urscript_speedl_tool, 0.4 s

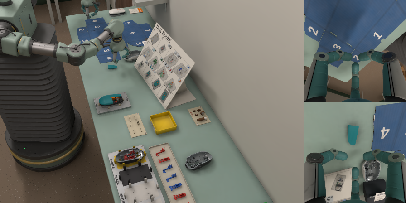R -185 1109 1501, -1 99 13, 29 -12 95, 40, tips 0 -28 133, 24 14 133, -24 14 133. L -402 1041 1873, 0 100 0, -7 0 -100, 18, tips 0 17 133, 15 -8 132, -15 -8 133. Base. Camera 1175, 1 70 72, 100 -1 0

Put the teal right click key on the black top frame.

speedl(in_tool([-0.001, 0.001, 0.003, 0.00, 0.00, 0.00]), a=5) # right
rq_move(183) # right
set_thumb([0.000, 0.000, 0.000]) # right
set_index([0.000, 0.000, 0.000]) # right
set_middle([0.000, 0.000, 0.000]) # right
speedl(in_tool([0.000, 0.000, 0.000, 0.00, 0.00, 0.00]), a=5) # left
rq_move(223) # left
set_thumb([0.000, 0.000, 0.000]) # left
set_index([0.000, 0.000, 0.000]) # left
set_middle([0.000, 0.000, 0.000]) # left
set_base([0.000, 0.000, 0.000])
